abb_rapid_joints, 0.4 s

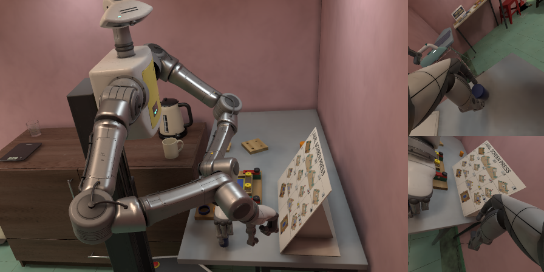R joints -9 70 -7 121 75 -51 -18, 464 -442 151, 0 0 -100, 74 67 0, 17, tips 16 27 122, 17 75 123, 7 47 80, -11 43 71. L joints 60 -2 -97 88 46 -40 17, 345 -302 43, 0 0 -100, 14 99 0, 28, tips 14 -20 134, 17 -81 136, 7 -47 80, -11 -43 71. Torso joints 910. Base. Camera 399 -1259 922, -7 89 -45, 99 3 -11
T_ROB_R: MoveAbsJ [-9.4,69.6,-6.8,121.0,74.8,-51.3,-17.7], vmax, fine, tool0;
T_ROB_R: g_MoveTo 17.2;
T_ROB_R: Set_thumb [15.9,27.4,121.8];
T_ROB_R: Set_index [17.3,74.6,123.2];
T_ROB_R: Set_middle [6.9,46.9,79.9];
T_ROB_R: Set_ring [-10.7,43.4,71.2];
T_ROB_L: MoveAbsJ [60.4,-2.4,-96.8,87.7,46.5,-40.1,16.6], vmax, fine, tool0;
T_ROB_L: g_MoveTo 28.0;
T_ROB_L: Set_thumb [13.5,-19.8,134.1];
T_ROB_L: Set_index [16.5,-81.0,135.5];
T_ROB_L: Set_middle [6.7,-47.0,79.9];
T_ROB_L: Set_ring [-10.7,-43.1,71.4];
Set_torso [910.2];
Set_base [0.0,0.0,0.0];

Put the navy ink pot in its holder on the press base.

T_ROB_R: Set_thumb [16.5,28.0,121.8];
T_ROB_R: Set_index [16.9,74.6,123.2];
T_ROB_R: Set_middle [6.9,46.9,80.0];
T_ROB_R: Set_ring [-10.7,43.4,70.8];
T_ROB_L: MoveAbsJ [59.6,-2.8,-97.3,86.4,46.0,-39.3,16.0], vmax, fine, tool0;
T_ROB_L: g_MoveTo 27.1;
T_ROB_L: Set_thumb [13.5,-20.6,133.8];
T_ROB_L: Set_index [15.7,-79.8,135.5];
T_ROB_L: Set_middle [6.7,-47.0,79.8];
T_ROB_L: Set_ring [-10.7,-43.0,71.4];
Set_base [0.1,0.0,0.0];
